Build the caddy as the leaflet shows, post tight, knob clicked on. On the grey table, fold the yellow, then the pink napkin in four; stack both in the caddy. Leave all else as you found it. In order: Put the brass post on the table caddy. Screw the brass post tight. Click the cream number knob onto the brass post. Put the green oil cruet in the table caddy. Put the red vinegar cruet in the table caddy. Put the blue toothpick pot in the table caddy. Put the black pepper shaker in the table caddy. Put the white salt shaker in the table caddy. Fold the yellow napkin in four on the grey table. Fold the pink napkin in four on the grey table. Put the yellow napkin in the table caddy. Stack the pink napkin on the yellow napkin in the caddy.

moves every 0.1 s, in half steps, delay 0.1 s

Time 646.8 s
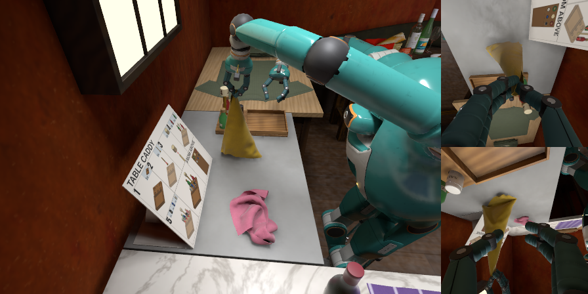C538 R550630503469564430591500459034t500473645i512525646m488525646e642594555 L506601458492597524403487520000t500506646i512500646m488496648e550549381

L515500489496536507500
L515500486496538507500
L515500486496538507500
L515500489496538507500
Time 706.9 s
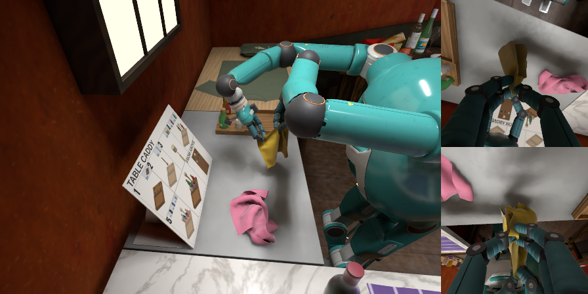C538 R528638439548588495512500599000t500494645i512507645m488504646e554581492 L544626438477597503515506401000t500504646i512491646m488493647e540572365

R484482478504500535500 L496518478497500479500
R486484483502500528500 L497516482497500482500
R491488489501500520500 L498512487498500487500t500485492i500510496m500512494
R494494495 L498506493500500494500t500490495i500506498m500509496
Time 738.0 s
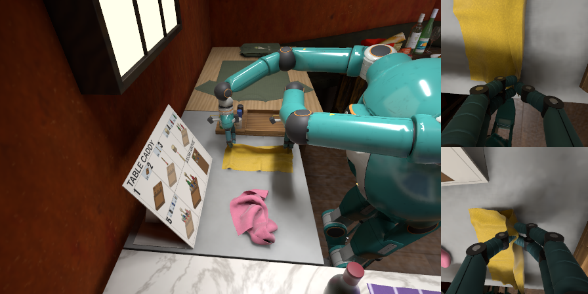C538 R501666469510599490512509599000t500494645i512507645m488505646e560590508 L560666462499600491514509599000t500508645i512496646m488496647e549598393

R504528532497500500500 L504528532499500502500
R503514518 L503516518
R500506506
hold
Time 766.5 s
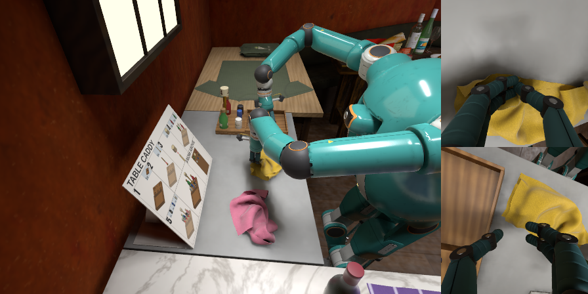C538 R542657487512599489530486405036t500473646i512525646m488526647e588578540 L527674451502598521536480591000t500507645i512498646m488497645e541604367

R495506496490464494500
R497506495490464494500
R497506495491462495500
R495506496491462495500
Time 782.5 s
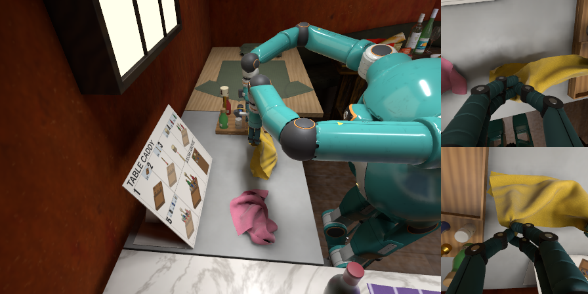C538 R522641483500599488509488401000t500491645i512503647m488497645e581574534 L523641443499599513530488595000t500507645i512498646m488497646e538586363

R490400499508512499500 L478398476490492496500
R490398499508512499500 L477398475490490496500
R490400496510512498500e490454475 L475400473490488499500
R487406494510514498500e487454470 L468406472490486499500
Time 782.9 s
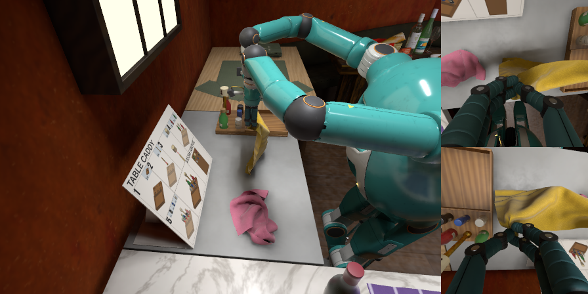C538 R519616483500600494499494400000t500492645i512503647m488497645e580562530 L517616437500600505522495597000t500507645i512498646m488497646e540569364

R487414491508516499500e485460468 L465412473491486498500
R489432491506514500500e488470474 L471432478493488499500
R494452495504510498500e491476479 L480454483496492502500
R497476497 L489478491497496500500
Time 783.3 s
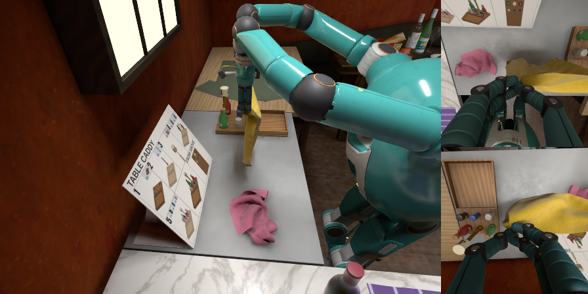C538 R517602481500600499489499401000t500492645i512503647m488497645e578556525 L512601432500600501513499599000t500507645i512498646m488497646e542562366

R498494499503502500500
L499500502
hold
hold
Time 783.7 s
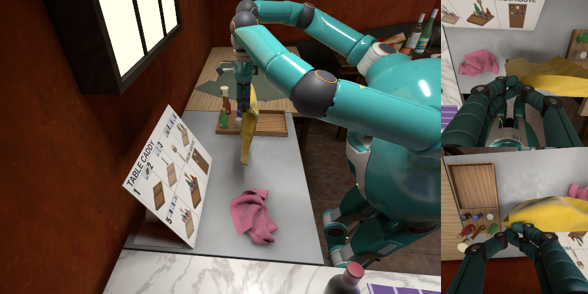C538 R517600481500600500488500401000t500492645i512503647m488497645e577555524 L511599431500600500512500599000t500507645i512498646m488497646e542560367

hold
hold
L500504500
R500502500
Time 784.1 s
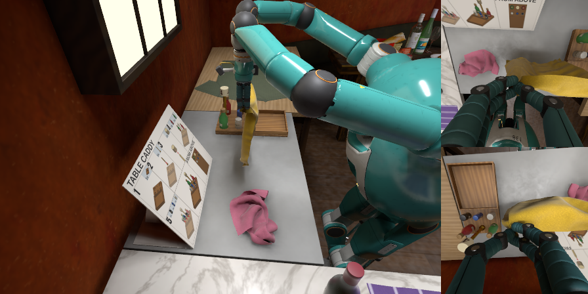C538 R517600481500600500488500401000t500492645i512503647m488497645e577555524 L511600431500600500512500599000t500507645i512498646m488497646e542560367

hold
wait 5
R499502502 L498500499
R499502504 L498500496
R501500508 L498500490
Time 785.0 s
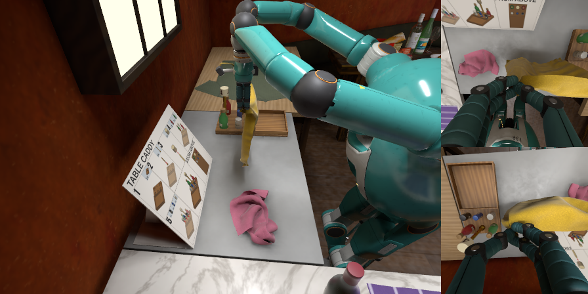C538 R517600481500600500488500401000t500492645i512503647m488497645e577555524 L511600431500600500512500599000t500507645i512498646m488497646e542560367

R502500513 L499500489
R502500513 L499500489
R501500511 L499500489
R498500499 L500500503
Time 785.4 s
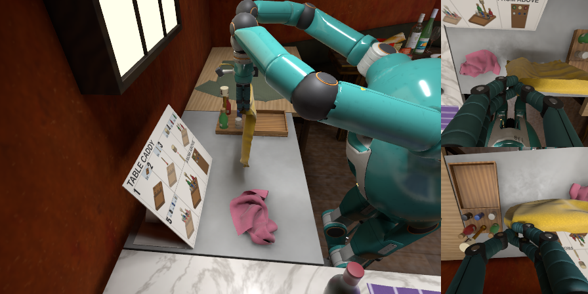C538 R517600484500600500488500401000t500492645i512504647m488497645e578555525 L511600429500600500512500599000t500507645i512498646m488497646e542560365

hold
hold
hold
hold
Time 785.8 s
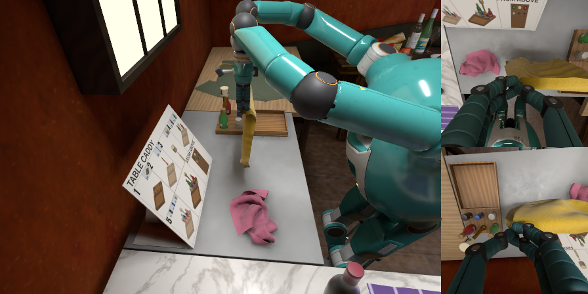C538 R517600483500600500488500401000t500492645i512504647m488497645e578555524 L511600430500600500512500599000t500507645i512498646m488497646e542560365

hold
hold
hold
hold
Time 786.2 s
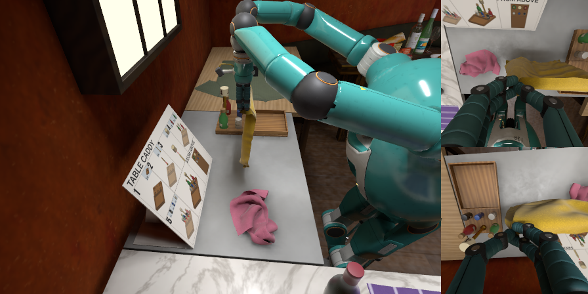C538 R517600483500600500488500401000t500492645i512504647m488497645e578555524 L511600430500600500512500599000t500507645i512498646m488497646e542560365

hold
hold
hold
hold
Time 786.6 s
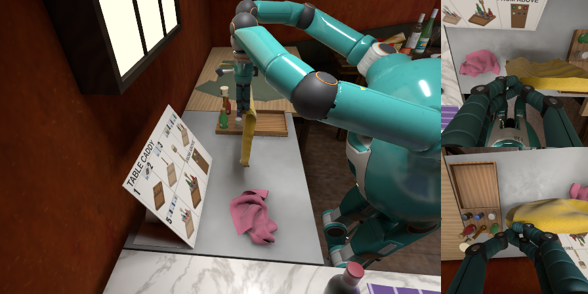C538 R517600483500600500488500401000t500492645i512504647m488497645e578555524 L511600430500600500512500599000t500507645i512498646m488497646e542560365

R506518500 L504518498
R511536499 L510534498
R517546499 L515544497
R521546497499500502500 L521546497
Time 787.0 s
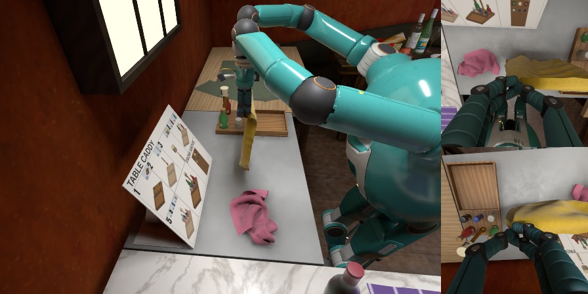C538 R519605483500600500488500401000t500492645i512504647m488497645e578557526 L512605429500600500513500599000t500507645i512498646m488497646e541562364

R535554496 L534554495
R548560494 L548560494
R555564495 L556564493
R558564494e527510526 L558564492500498500500
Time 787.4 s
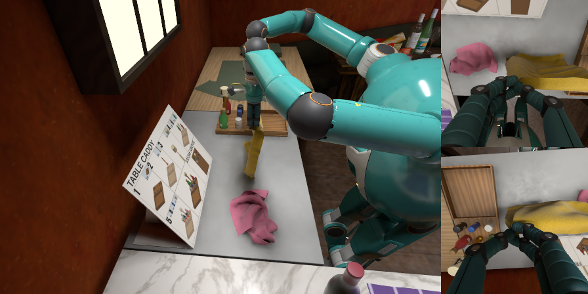C538 R527617482500600500488500401000t500492645i512504647m488497645e582561531 L520617428500600500513500599000t500507645i512498646m488497646e540568358

R561564494 L560564491
R562562493 L560564491
R561566494 L559566493
R559566493 L559566493
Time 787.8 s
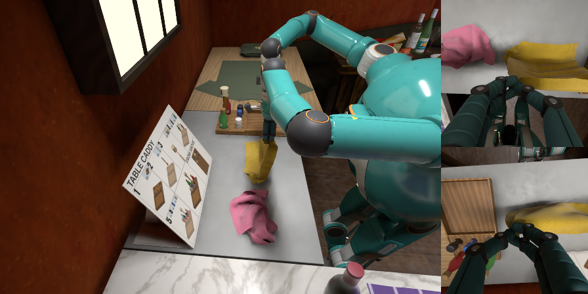C538 R540631480500600500488499401000t500492645i512504647m488497645e588564537 L533631427500600500512500599000t500507645i512498646m488497646e539575353

R558564494 L558566492
R558562494 L558562492
R549552495 L548550494
R535538496 L535538496
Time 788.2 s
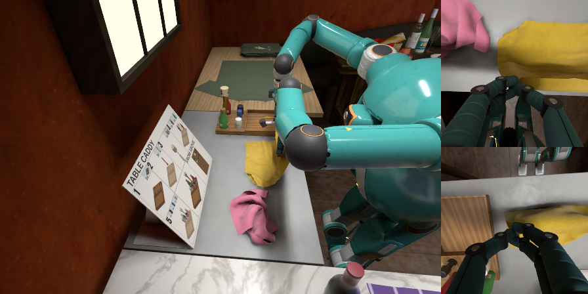C538 R553645479500600499488499401000t500492645i512504647m488497645e591569540 L546645425500600500512500599000t500507645i512498646m488497646e538582351

R518520497 L518522497
L507508498
R500500500
hold
hold
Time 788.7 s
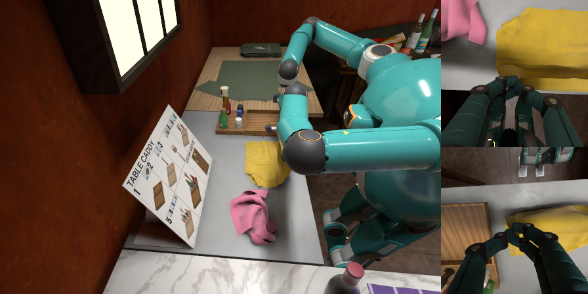C538 R556649478500600499488499401000t500492645i512504647m488497645e592571541 L550649425500600500512500599000t500507645i512498646m488497646e538586351

hold
L498498499499500502500
R500498503
hold
L500500500
R500500500
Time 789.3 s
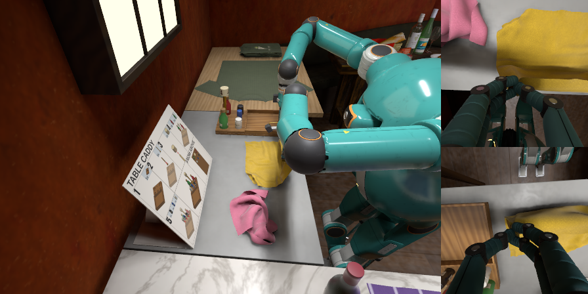C538 R556649478500600499488499401000t500492645i512504647m488497645e592571542 L549648425499600500512500599000t500507645i512498646m488497646e538585352

hold
R494492500 L493492499
R483476501 L482476500
R466454502 L466454502
R451436502e488470484 L452434503
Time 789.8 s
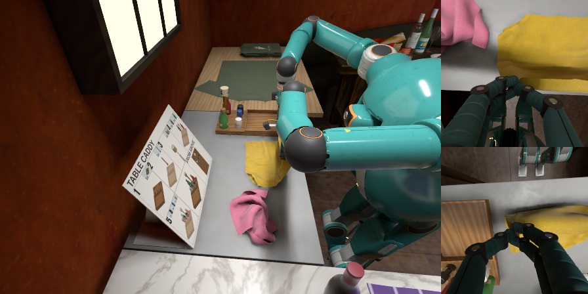C538 R554645479500600499488499401000t500492645i512504647m488497645e592570541 L547645425499600500512500599000t500507645i512498646m488497646e538584351

R441422501 L441422504
R436416503 L436416503
R435414505 L434414503501500498500
R434416503 L434414503
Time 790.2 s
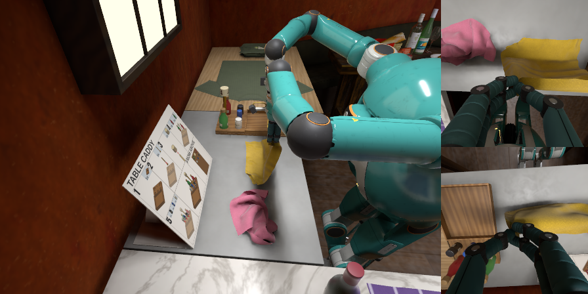C538 R541628479500600499488499401000t500492645i512504647m488497645e589564538 L534628426500600500512500599000t500507645i512498646m488497646e539575352

R432422502 L432422502
R432430499 L432432499
R432440496e461478456 L430440498
R429448494 L429446497
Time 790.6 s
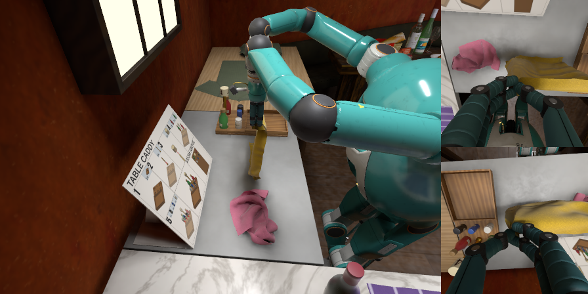C538 R526612480500600499488499401000t500492645i512504647m488497645e582560531 L519611426501600500512500599000t500507645i512498646m488497646e540567355

R427450492 L427450495
R426454494 L427454495
R433458495 L434458493
R449468495502500501500 L449466495
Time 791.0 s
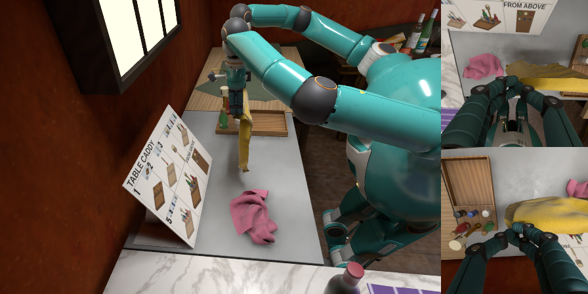C538 R510601478501600499488499401000t500492645i512504647m488497645e573557520 L503600425501600500512500599000t500507645i512498646m488497646e541562363

R467478495 L466480497
R486490498 L484490500
hold
hold
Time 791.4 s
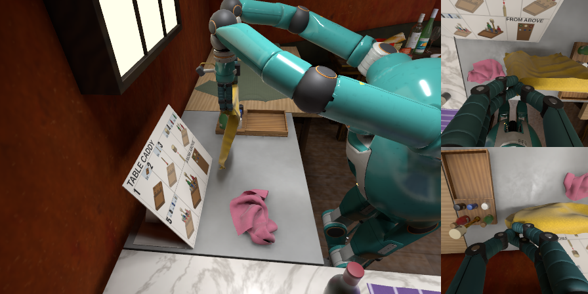C538 R504597478500600500488500401000t500492645i512504647m488497645e568555512 L497597424501600500512500599000t500507645i512498646m488497646e543559370

hold
hold
hold
hold
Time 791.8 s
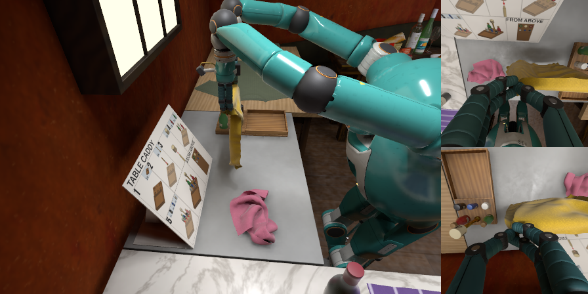C538 R504597478500600500488500401000t500492645i512504647m488497645e568555512 L497597424500600500512500599000t500507645i512498646m488497646e543559370

hold
hold
hold
hold
